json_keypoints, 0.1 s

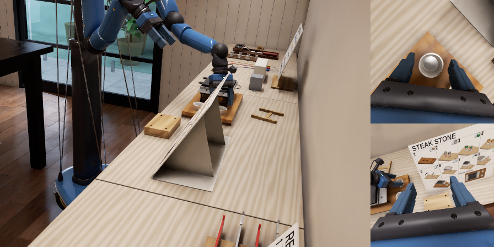R 498 -313 351, 76 6 -64, 7 -100 0, 71. L 656 -56 83, 29 -30 -91, -72 -69 0, 71. Base. Camera 1117 -1517 603, -36 85 -38, 90 43 10
{"right": {"points": [405.8, -320.3, 427.9, 494.2, -268.0, 351.0, 501.0, -358.7, 350.8]}, "left": {"points": [621.5, -20.3, 192.1, 623.0, -87.1, 82.7, 688.5, -24.6, 82.9]}, "base": [0.0, 0.0, 0.000]}

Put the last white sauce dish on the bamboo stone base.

{"right": {"points": [405.2, -320.0, 428.2, 493.6, -267.7, 351.2, 500.4, -358.4, 351.1]}, "left": {"points": [609.8, -15.9, 230.9, 602.7, -90.5, 121.4, 684.8, -12.2, 121.4]}, "base": [0.1, 0.0, 0.000]}
